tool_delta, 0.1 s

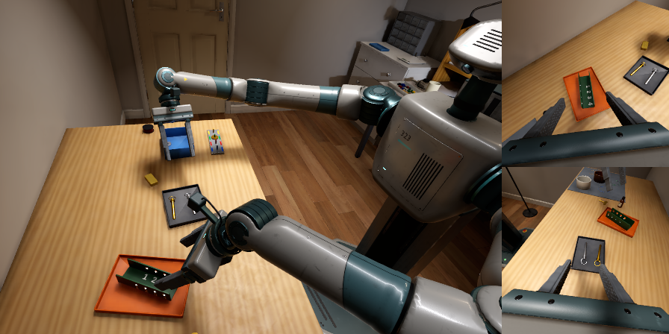R -183 587 732, 26 75 -61, -92 0 -39, 70. L -114 562 322, -59 79 17, 28 1 96, 100. Camera 1520, 6 64 76, 100 -10 0

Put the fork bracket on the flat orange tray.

done
